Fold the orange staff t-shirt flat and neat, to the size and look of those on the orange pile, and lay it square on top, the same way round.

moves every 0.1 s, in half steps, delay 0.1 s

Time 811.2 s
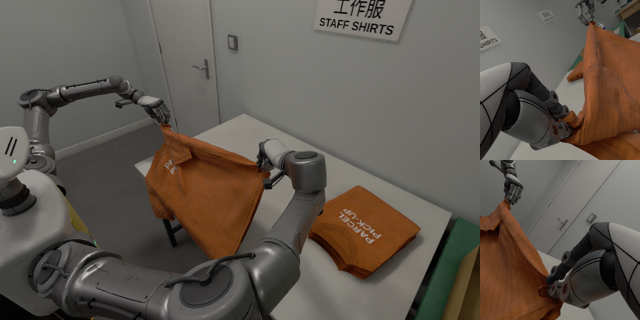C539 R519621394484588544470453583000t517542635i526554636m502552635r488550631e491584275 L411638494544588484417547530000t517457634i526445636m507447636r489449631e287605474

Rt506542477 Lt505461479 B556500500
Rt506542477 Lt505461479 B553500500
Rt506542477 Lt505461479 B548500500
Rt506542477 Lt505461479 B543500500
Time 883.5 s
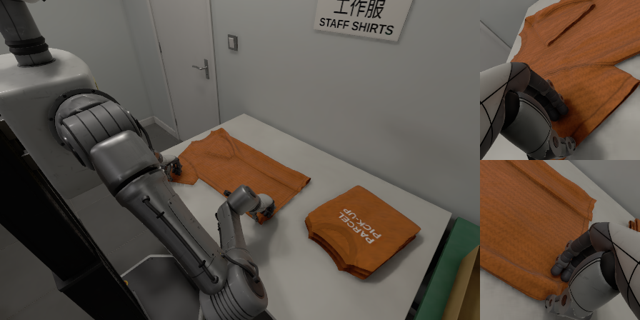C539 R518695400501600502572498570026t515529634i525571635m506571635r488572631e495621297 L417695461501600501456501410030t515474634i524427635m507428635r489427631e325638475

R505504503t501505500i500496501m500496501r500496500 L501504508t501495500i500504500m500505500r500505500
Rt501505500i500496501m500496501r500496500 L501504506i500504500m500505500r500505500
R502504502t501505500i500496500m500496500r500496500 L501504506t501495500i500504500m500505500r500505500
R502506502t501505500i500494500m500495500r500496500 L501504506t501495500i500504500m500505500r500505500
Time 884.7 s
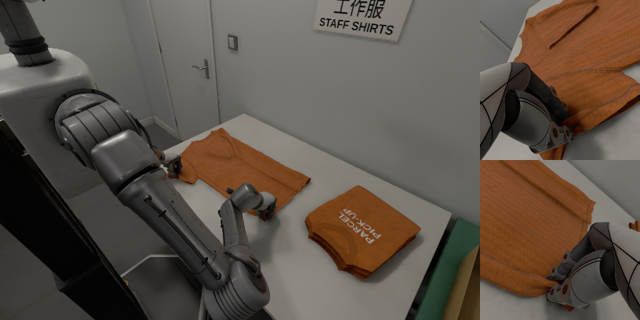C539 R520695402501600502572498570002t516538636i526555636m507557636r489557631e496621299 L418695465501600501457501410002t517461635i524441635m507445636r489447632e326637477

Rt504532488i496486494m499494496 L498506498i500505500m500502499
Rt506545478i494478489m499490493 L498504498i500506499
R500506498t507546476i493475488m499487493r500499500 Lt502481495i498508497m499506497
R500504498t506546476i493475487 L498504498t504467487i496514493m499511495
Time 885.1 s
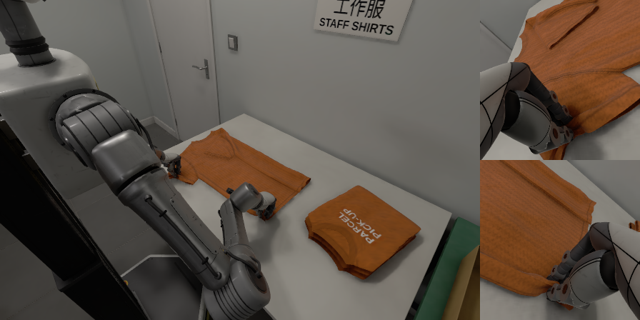C539 R520695402501600502572498570000t517539636i525555636m507557636r489552631e496621299 L418695465501600501457501410000t516462635i525446636m507447636r489449632e326637477

Rt506545476m498487493 Lt506456478i495520488m498514492
Rt507546476 Lt506458478i496522488
Rt506546476 Lt506458478
Rt506546476 Lt506458478
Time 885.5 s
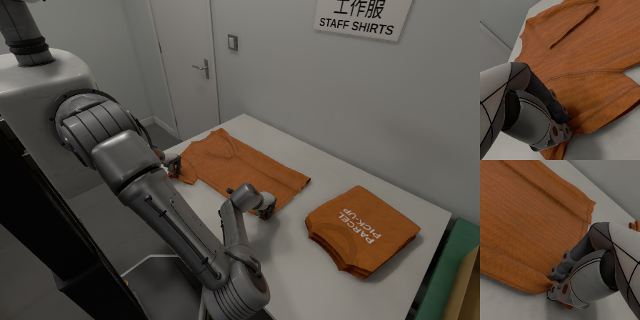C539 R520695402501600502572498570000t517540636i526555636m509557636r488551632e496621299 L418695465501600501457502410000t517459635i524446635m509446636r489449632e326637477

Rt506545476 Lt506458478
R498502498t506545476 L500500500t506458478
R498500498498500502500t506545476 L502490502498502502500t506458478
R500496500496500503500t506545476 L505480505498504502500t506458478
R500492500496500503500t506545476 L505472507498504500500t506458478
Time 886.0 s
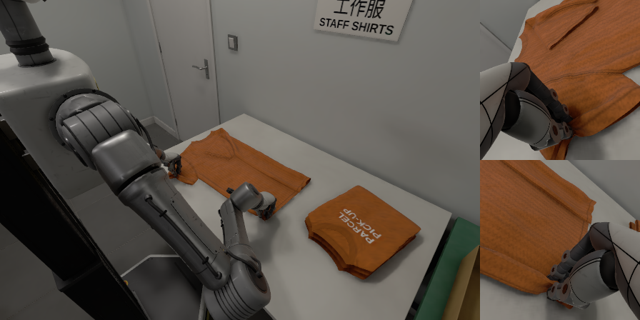C539 R520695402501600501572499570000t517540636i526555636m509557636r488551632e497621299 L419693465500600501456501410000t517459635i525446635m509446637r489449632e326637477

R500488500496500503500t506545476 L505470507498504500500t506458478
R500488500497500505500t506545476 L505468507496506501500t506458478
R500488500t506545476 L508468509496506503500t506458478e512486524
R500486502496500503500t506545476 L510466512496506503500t506458478e515486526
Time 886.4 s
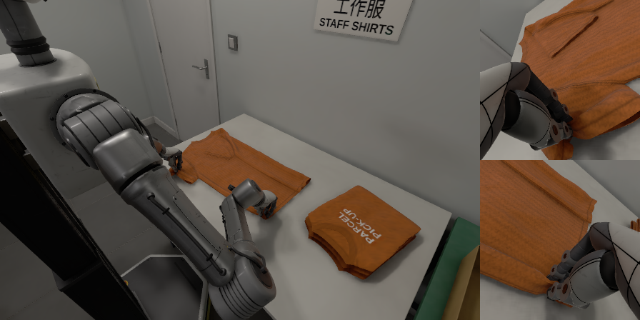C539 R520693402498600498572503569000t517540636i526555636m509557636r488551632e499620300 L420687467499600499453498412000t517458635i525446635m509445637r489449632e327635480

R503486504496500503500t506545476 L513466514496506503500t506459478e517486526
R503486506497500505500t506545476 L515466514496506503500t506459478e516486524
R503486504497500505500t506545476 L517464515496506503500t506459478e519486525
R505486503495498505500t506545476 L517464517496506503500t506459478e519484527
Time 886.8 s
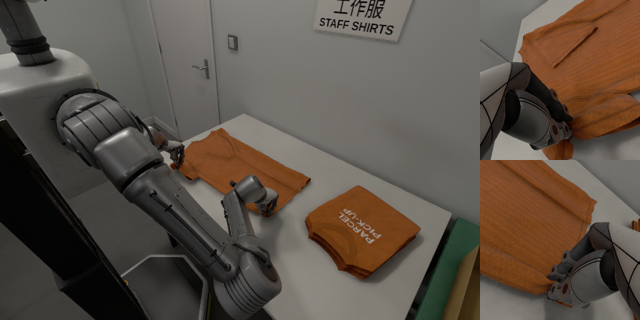C539 R521691403495600496572506569000t517540636i526555636m509557636r488551631e501618301 L423680470497600496449495414000t517458635i525446635m509445637r489449632e330632485

R505486503495498505500t506545476 L520466521496506503500t506459478
R505486505495500505500t506545476 L520466523494508503500t506459478
R507488507495500505500t506545476 L524466524494508503500t506459478
R510488509491500508500t506545476 L527464528492510503500t506459478
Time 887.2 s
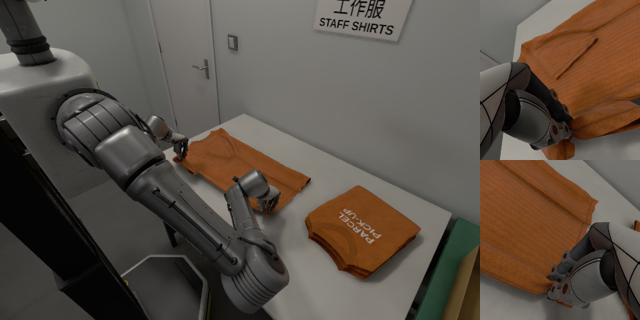C539 R522688404492599493571511569000t517540636i526555636m509557636r488551631e505615303 L427674474495600493445491417000t517458635i525446635m509445637r489449632e334629490

R512486510490500510500t506545476 L532466533493512505500t506459478
R515486514490500510500t506545476 L537466538491514508500t506459478e536462545
R517488515490500512500t506545476 L540466542491514508500t506459478e540460546
R519488517490500512500t506545476 L542466546491512506500t506458478e540460542
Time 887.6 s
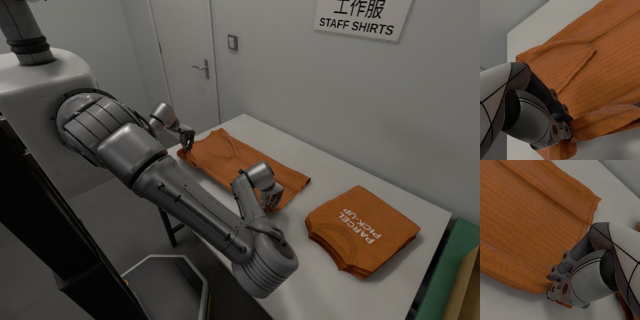C539 R525686406485598486570520568000t517540636i526555636m509557636r488551631e510612308 L434667481489599488438484423000t517458635i525446635m509445637r489449632e340623498

R519488515488500510500t506545476 L544472545493512505500t506458478
R517488517488500510500t506545476 L544476545493514505500t506458478
R517494517490500510500t506545476 L542484544491514508500t506459478
R517496517491500510500t506545476 L540494544491512508500t506459478
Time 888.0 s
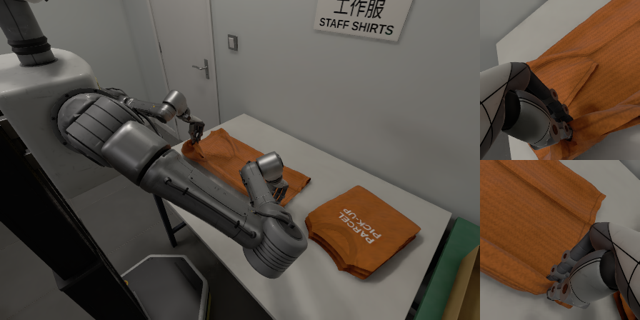C539 R528684410477595478568532566000t517540636i526555636m509557636r488551631e515609316 L444662490483597483432476430000t517458635i525446635m509445637r489449632e348616505

R515500516491500510500t506545476 L542502542493512507500t506459478
R515502514491500510500t506545476 L541512540493514507500t506459478
R515504514491500508500t506545476 L541518540493514507500t506459478
R515506514491500508500t506545476 L539524538493512507500t506459478
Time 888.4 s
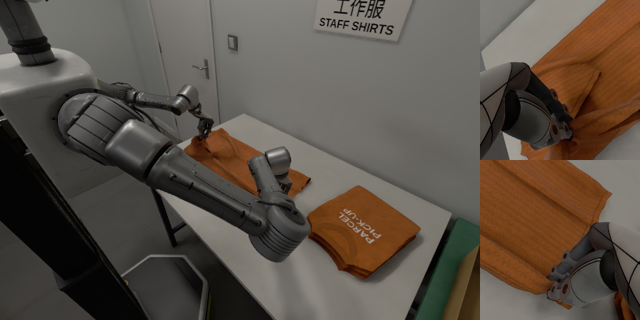C539 R532685413471591472565541564000t517540636i526555636m509557636r488551631e518608323 L452663499475595480428468439000t517458635i525446635m509445637r489449632e357611509

R513506516493500507500t506545476 L537526536493512507500t506459478
R513506514493500507500t506545476 L534528535493512507500t506459478
R510508512493500507500t506545476 L532530533495512507500t506459478
R512508510493500507500t506545476e509494539 L529530529495512507500t506458478
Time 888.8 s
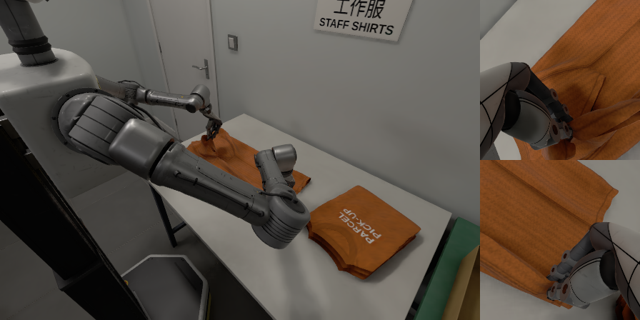C539 R534686416466588467563548561000t517540636i526555636m509557636r488551631e520608330 L460669506467592477425460447000t517458635i525446635m509445637r489449632e366609509

R510508509493500505500t506545476 L527528526497510507500t506458478
R508504509495500505500t506545476 L524528522497508505500t506459478
R505506507t506545476 L522528521498506502500t506459478
R505504505498500502500t506545476 L519528519498506502500t506459478
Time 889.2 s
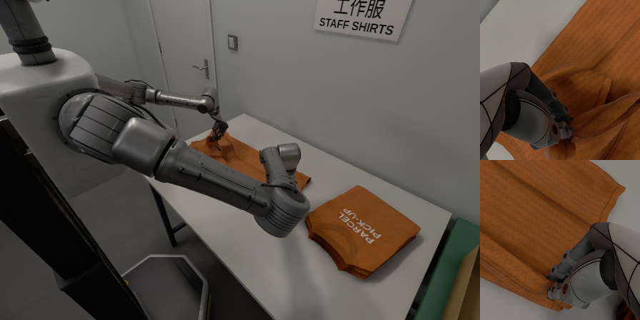C539 R537688418461585463561553559000t517540636i526555636m509557636r488551631e521607336 L465676512461589476424454454000t517458635i525446635m509445637r489449632e376608508

R503506504t506545476 L517526517500506502500t506458478
R503506506498500502500t506545476 L515528514500506502500t506458478
R503506506496500503500t506545476 L515528514500504502500t506459478
R503504504t506545476 L512526512498504502500t506459478
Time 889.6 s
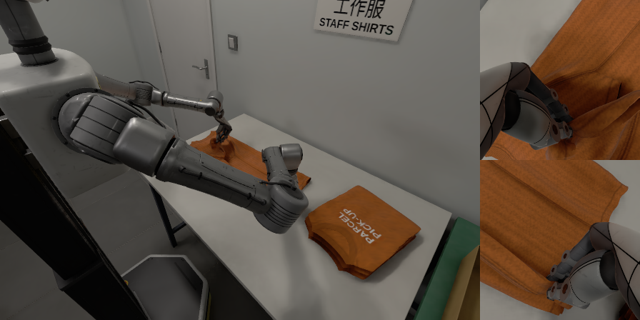C539 R538690419460583462560555558000t517540636i526555636m509557636r488551631e521607339 L469682515458588477423452458000t517458635i525446635m509445637r489449632e382609506

R503504504498500500500t506545476 L510524510498504502500t506458478
R502504502t506545476 L508524509500504500500t506458478
R500504502498500502500t506545476 L507522507500504500500t506458478
R500504502t506545476 L507520507500504502500t506459478
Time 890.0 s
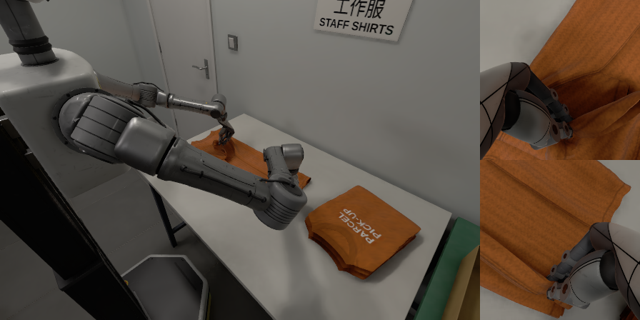C539 R539691419459582461559557557000t517540636i526555636m509557636r488551631e521608342 L472687518456587477423451460000t517458635i525446635m509445637r489449632e388609503

R500502502t506545476 L505514505t506458478
Rt506545476 L500506502500502500500t506458478
R498498498t506545476 Lt506458478
Rt506545476 Lt506458477
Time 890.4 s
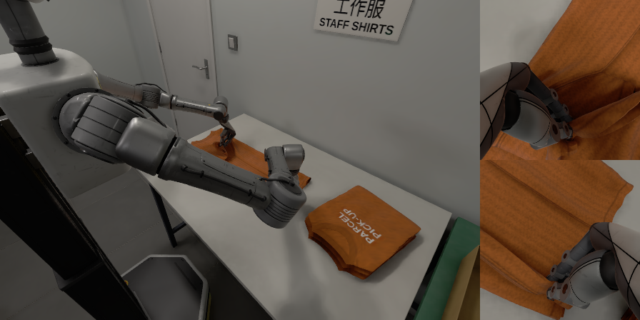C539 R539692420458582460559557557000t517540636i526555636m510557636r488551631e520608343 L473690519455586478423450462000t517458635i525446635m509445637r489449632e392610501

Rt506545476 L498498498t506458477
Rt506545476 Lt506458477
Rt506545476 Lt506458477
R498498498t506545476 Lt506458477
Rt506545476 Lt506458477
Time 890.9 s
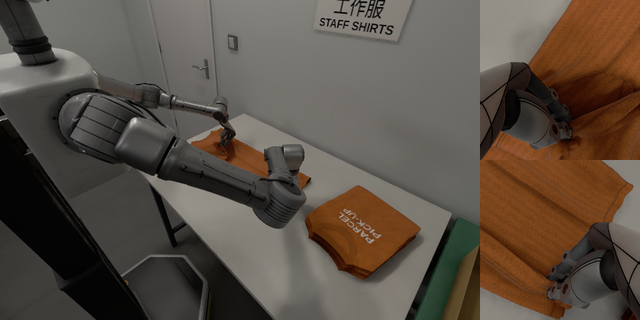C539 R539692420459582460559557557000t517540636i526555636m510557636r488551631e520608343 L473690519455586478422450462000t517458635i525446635m509445637r489449632e392610501

Rt506545476 Lt506458477
Rt506545476 Lt506458477
Rt506545476 Lt506458477
Rt506545476i492476488r500501500 Lt506459478i495521489r500499500
R498498498502500498500t503530486i496488494m497495496r500509501 L496498499501500496500t503474488i498509495m498504496r499490501
R498496498505500495500t499499497i500511500m497514500r500523502 L496496499503500493500t498503498i500485501m499483500r499473503e491498506
R498496498507500493500t496477499i500525500m498525500r500533501 L496496499505500491500t495527500i501471502m499472501r500464501
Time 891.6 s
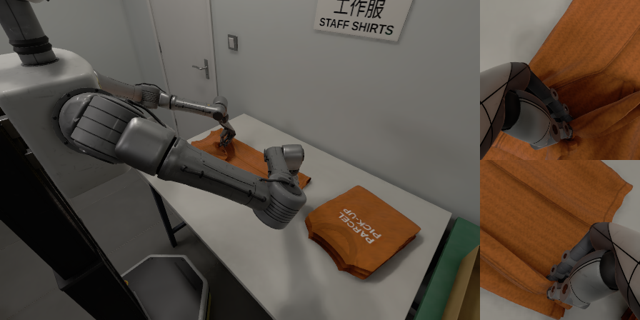C539 R539692420459583461559556557000t517541635i527556636m508559636r488556632e520608343 L473690519456587478422451461000t517458635i525445635m508444636r489444632e391610501

R496494499509498490500t495471500i499526500m498526500r500522499 L498494500506500489500t495534500i501469500m499469500r500476499
R496496499510500488500t496475500i499523499 L498496498506500487500t495528500i499477499m498482498
R495496497512500488500t499491499i498511499m500507499r500505499 L496496501508500486500t498510499i499491499m499491498r500495498
R495496497512500488500m500503500 L496496499507500485500
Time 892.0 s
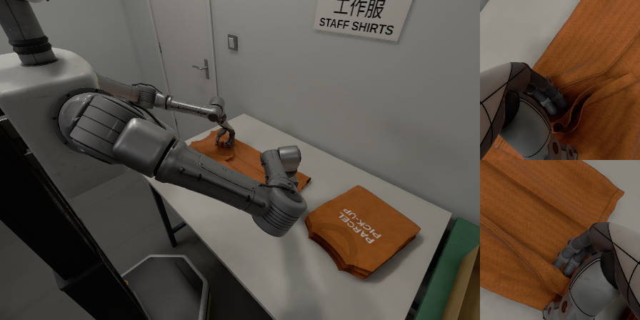C539 R539691420466588466563548561052t513516634i525583635m506585635r488582632e520609338 L473689519463591482418459460058t512487634i525412635m506414636r488415632e386611503

R495498497512500486500t500501500 L496496499507500485500t500499500
R496498499514500485500m500500501 L496496499507500483500
R495496497517500483500i501500500m500499500 L498496498509500480500
R495496497519500482500 L496496499510500478500
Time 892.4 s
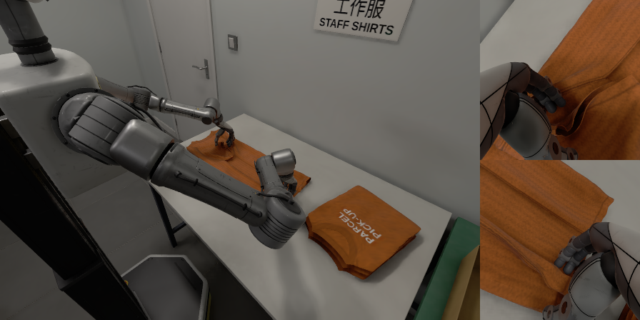C539 R539691420475593475567536565054t513516634i524586635m506587636r488586632e518610332 L473689519474596488414471458059t512487634i525412636m506411635r488411631e379613504

R495498495517500481500i500499500 L495496497510500476500
R493498497517500481500 L495496497510500478500
R495498497517500483500 L496498499510500478500
R496498499518500485500 L496498501511500480500
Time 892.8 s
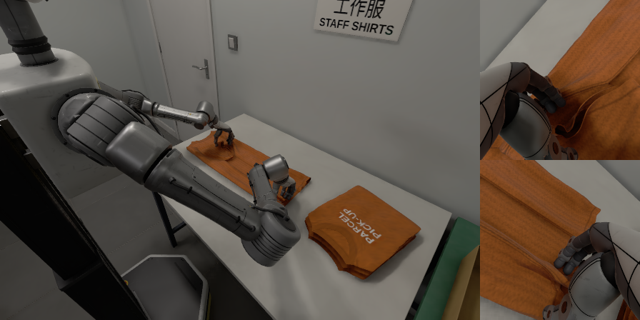C539 R539691420488598487570518569053t513516634i525586635m506586635r488586632e514614324 L474688519489599495411488456059t512487634i525412636m506411635r488411631e370618502

R497498496516500485500 L496500499509500480500
R495500497514500485500 L498500498507500483500
R496500499512500486500e481516485 L498498498507500485500
R496500499510500488500 L497498496508500486500
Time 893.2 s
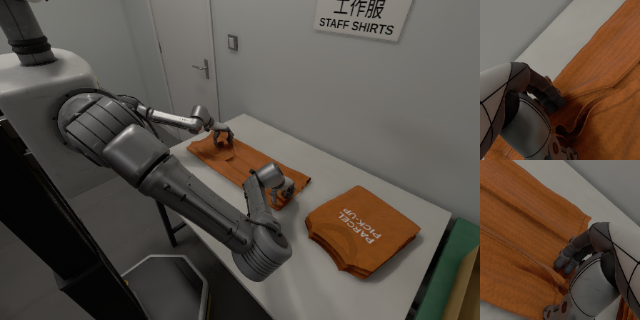C539 R539691420498600498571503570053t513516634i525586635m506586635r488586632e509618318 L474688520503600501410503456059t512487634i525412636m506411635r488411631e363622499

R498498498509500490500 L497500496506500489500
R498498498507500495500 L498500498503500493500
R498498498
hold
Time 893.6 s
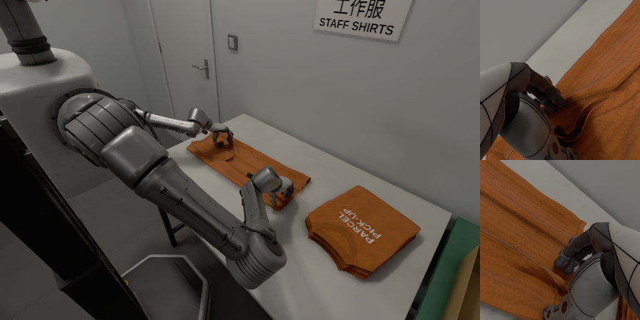C539 R539691420504600503571495570053t513516634i525586635m506586635r488586632e506620315 L474688519509599505411510456059t512487634i525412636m506411635r488411631e360626497

hold
R500498500502500498500 L500498502502500498500
R502498502503500495500 L502498502501500496500
R503498504503500495500 L504500501501500494500
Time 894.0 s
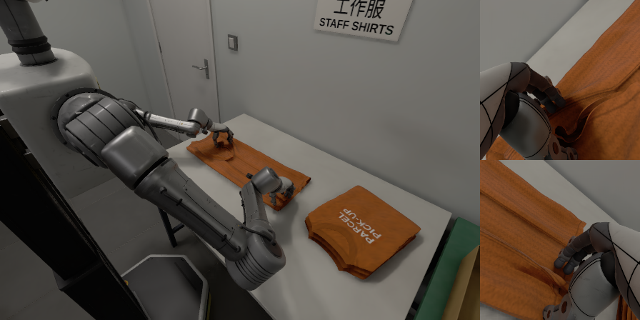C539 R539691420504600504571494570053t513516634i525585635m506586635r488586632e506621315 L474688520510599505411511456059t512487634i525412636m506411635r488411631e360626496

R503496506505500495500 L505498503503500493500
R505498505507500495500 L505500503503500493500
R505498505507500493500 L507500503503500493500
R505498505507500493500 L509500505503500491500
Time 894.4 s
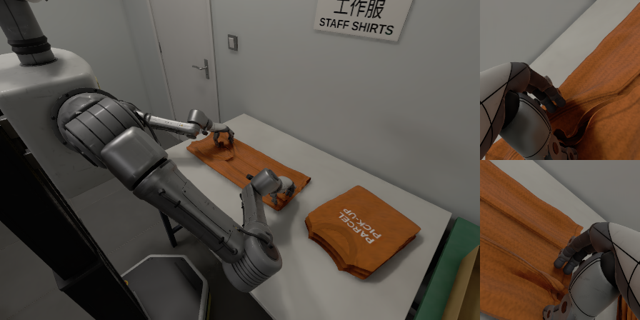C539 R541691421508599508571489570053t513516634i525586635m506586635r488586632e504623315 L476689521514599507411516456059t512487634i525412636m506411635r488411631e360627495

R505498507507500493500 L509498505505500491500
R509498507507502493500 L509500505505500493500
R510498509505502495500 L511500506503500493500
R510500512504500497500 L517498507
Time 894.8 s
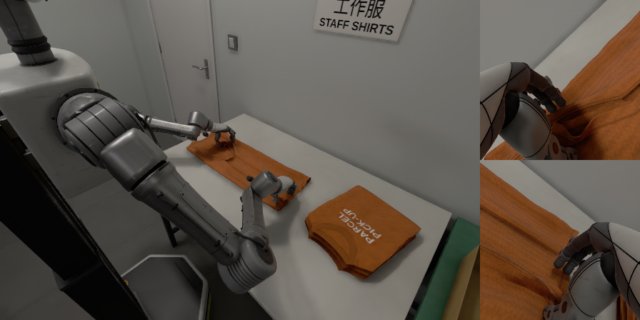C539 R543691423513598512571482568053t513516634i525586635m506586635r488586632e501625315 L478689522519598509412521457059t512487634i525412636m506411635r488411631e360630492

R515498514 L520498509502500498500e525496502
R517498515 L522496510502500498500e527494504
R517496517502500498500 L522498510e529496501
R518498519 L524496510502500498500e532496499
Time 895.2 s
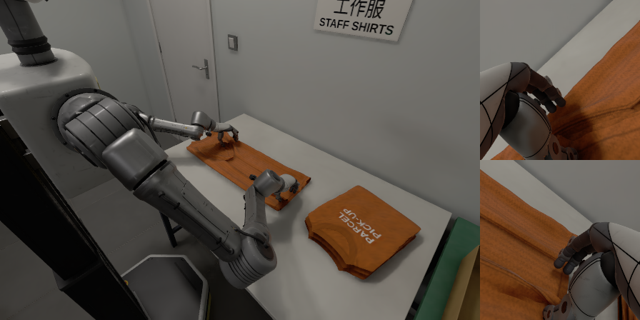C539 R546691426513598513571481568053t513516634i525585635m506586635r488586632e502626317 L483689524521597510413523457059t512487634i525412636m506411635r488411631e364629492

R518498519 L526496512502500498500e534496498
R519496519 L524496512e534494498
R519498517 L524496512502500498500e532494499
R517498517 L520496511
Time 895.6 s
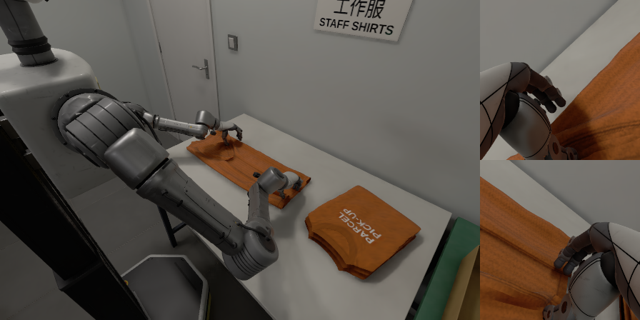C539 R550691430514598514570480568053t513516634i525585635m506586635r488586632e503626322 L489688527522597511413524457059t512487634i525412636m506411635r488411631e370629492

R515496516 L516496511502498498500
R513490514 L514488510500496500500
R510480512 L512482508498492502500
R510470512498500500500 L512470508497490505500
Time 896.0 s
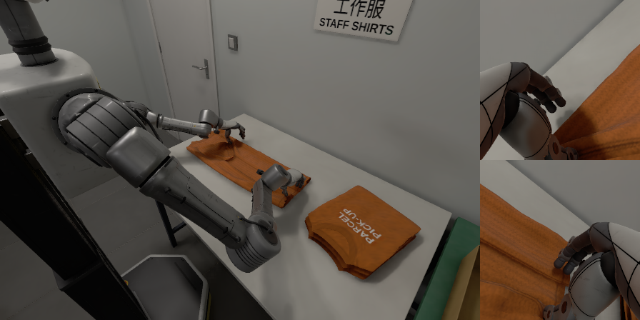C539 R554690434514598514570480568053t513516634i525585635m506586635r488586632e505625326 L493687529522597511414525456059t512487634i525412636m506411635r488411631e375628492

R510462510496500503500e531470513 L510462509497490505500
R508456509 L507456507499490504500
R505454503496500503500 L503458504499488504500
R498454502495500505500 L498454500497490505500
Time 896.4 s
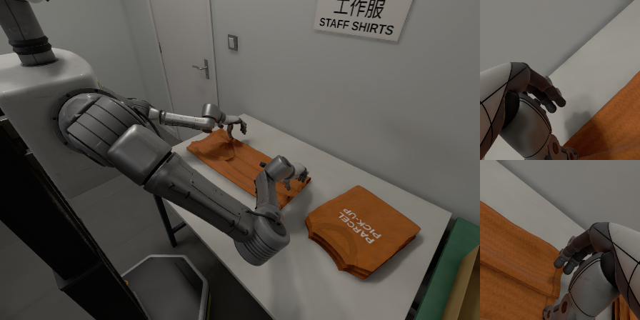C539 R556683436513598512571482569053t513516634i525585635m506586635r488586632e510621327 L494680531518598511417521449059t512487634i525412636m506411635r488411631e378625494

R496454499495500505500 L493456497493490507500
R492454499495500507500 L487458494493490509500
R489454496493500507500 L483458493493490509500
R485452496493500505500 L476456492495490507500
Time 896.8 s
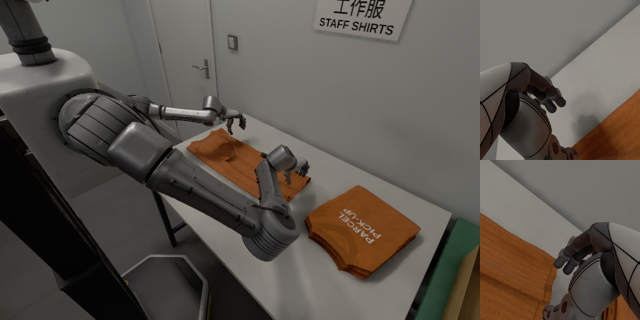C539 R555674435509599509571488569053t513516634i525585635m506586635r488586632e514615327 L493672530512599508420515442059t512487634i525412636m506411635r488411631e378622496

R483452495495500505500e522466500 L474456488493490507500e493480519
R481452495495500505500 L471458487495492509500
R481452493495500505500 L469456487495492507500
R479456494495500505500 L469460485495492507500
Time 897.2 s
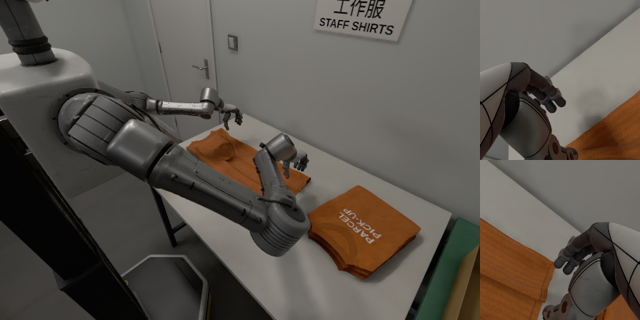C539 R552665434505600504572493569053t513516634i525585635m506586635r488586632e519608326 L488663527507600505423509437059t512487634i525412636m506411635r488411631e376619500

R478456492495500505500 L467462485495492507500
R478458492495500505500 L469462485495494507500
R480460491497500505500 L469464485495494505500
R480462491497500505500 L469466487495494505500
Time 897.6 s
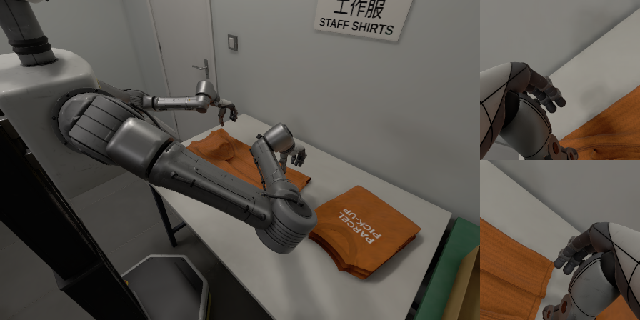C539 R548656432502600501572498569053t513516634i525585635m506586635r488586632e521603325 L481656525503600502427504432059t512487634i525412636m506411635r488411631e373617502

R481468493 L473472486497496505500
R487478494 L483480493499498504500
hold
hold
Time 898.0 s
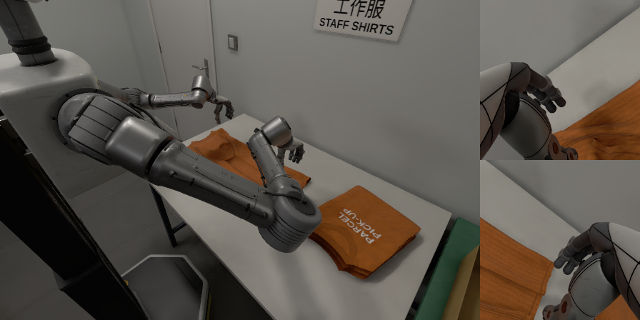C539 R545651431500600500572500569053t513516634i525585635m506586635r488586632e523600324 L477651522500600500428500430059t512487634i525412636m506411635r488411631e370616504

hold
B500499503
B499497512
B498493525
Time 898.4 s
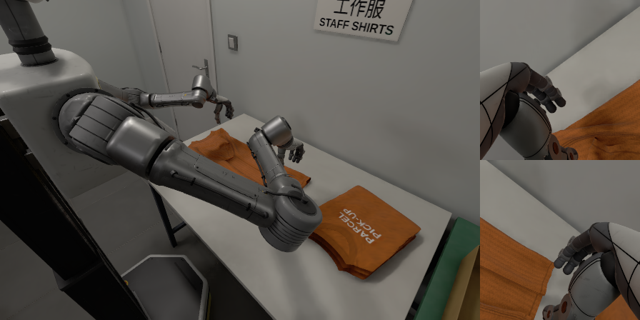C539 R545651432500600500572500570053t513516634i525585635m506586635r488586632e523600324 L476651523500600500429500430059t512487634i525412636m506411635r488411631e370616504

B497490539
B497487551
B496484561
B496481569
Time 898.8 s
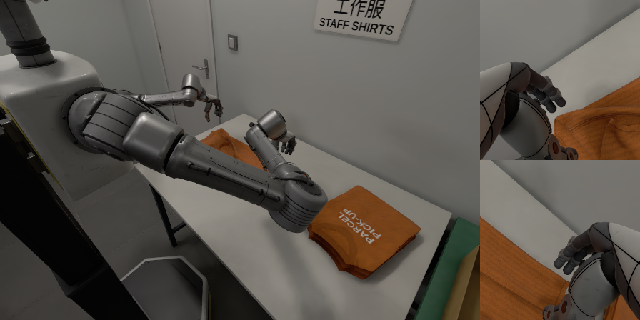C539 R539651447500600500563500578053t513516634i525585635m506586635r488586632e529600335 L460651529500600500438500422059t512487634i525412636m506411635r488411631e359616499

B495480575
B495479578
B495479579
B496479578
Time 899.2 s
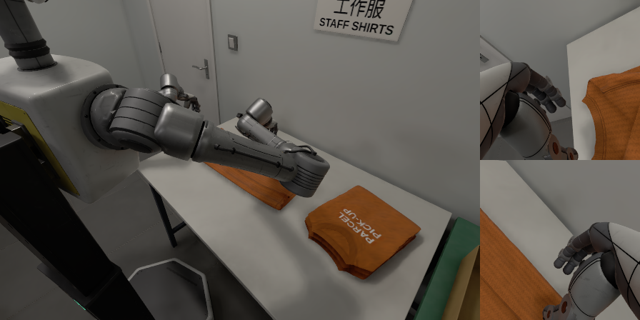C539 R524651472500600500545500589053t513516634i525585635m506586635r488586632e538600359 L429651535500600500456500410059t512487634i525412636m506411635r488411631e337616484

B496480575
B496482568
B496485559
B497488548
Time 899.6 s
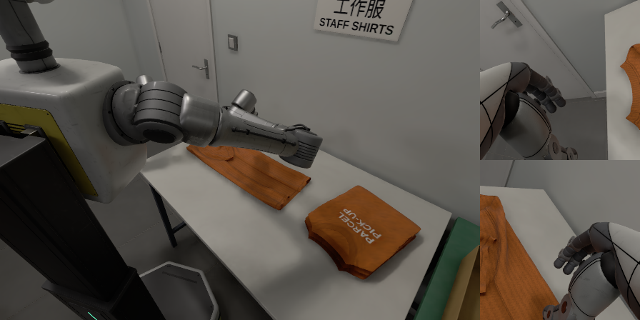C539 R505651492500600500525500597053t513516634i525585635m506586635r488586632e541600386 L399651535500600500475500403059t512487634i525412636m506411635r488411631e319616465

B498491536
B498494523
hold
hold
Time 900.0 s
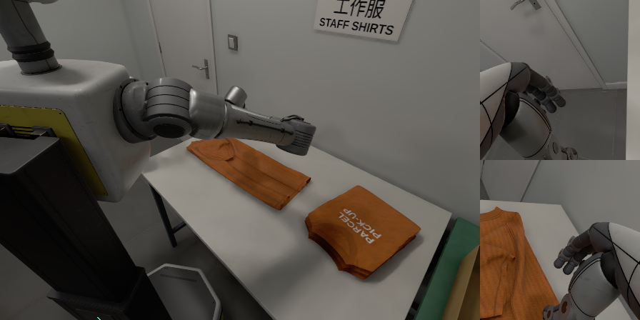C539 R494651500500600500516500599053t513516634i525585635m506586635r488586632e541600400 L385651532500600500484500401059t512487634i525412636m506411635r488411631e311616454

L499498496
hold
hold
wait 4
Re499506506 Le503504506
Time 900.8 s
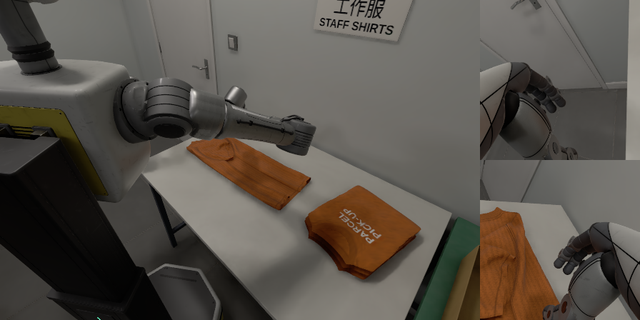C539 R494651499500600500516500599053t513516634i525585635m506586635r488586632e541600400 L386651532500600500484500401059t512487634i525412636m506411635r488411631e311616453

R498496498e501508506 L498496498e503508508
Re501510508 Le501510508
Re501508508 Le501510508
Re503510508 Le504514510
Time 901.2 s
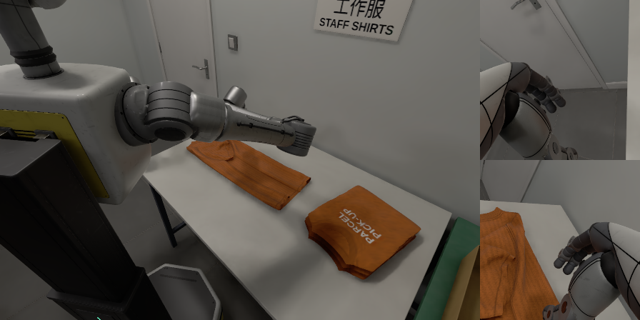C539 R494651500500600500516500599053t513516634i525585635m506586635r488586632e541601400 L386651532500600500484500401059t512487634i525412636m506411635r488411631e311617454

Re503512508 Le504516510
R500496498e503514508 Le502516512
Re504516510 Le502516512
Re504518510 Le502518514
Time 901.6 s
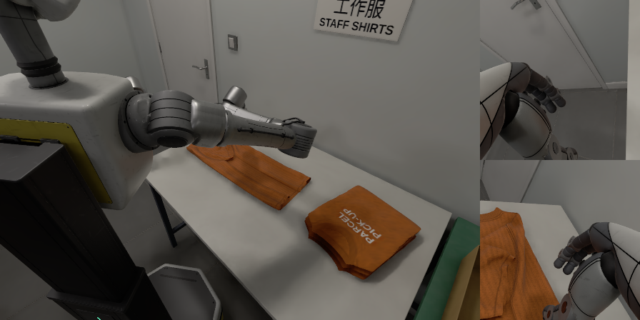C539 R495651499500600500516500599053t513516634i525585635m506586635r488586632e542603401 L386651532500600500484500401059t512487634i525412636m506411635r488411631e311621456

Re504518510 Le502520514
Re504518511 Le502522514
Re504520511 Le505522515
Re504520511 Le505522515
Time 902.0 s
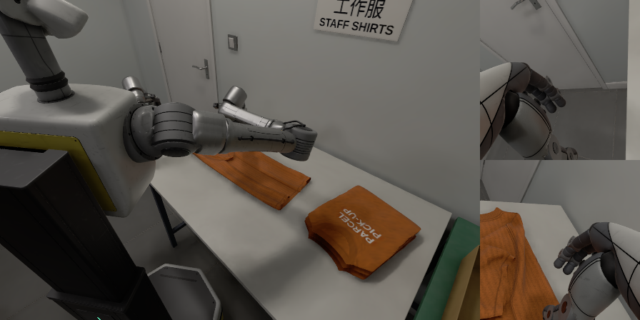C539 R494651500500600500516500599053t513516634i525585635m506586635r488586632e544607402 L386651532500600500484500401059t512487634i525412636m506411635r488411631e310625458

Re504520511 Le505522515
Re504520511 L500496498e505522515
Re502522512 Le505522515
Re502522512 Le507522515
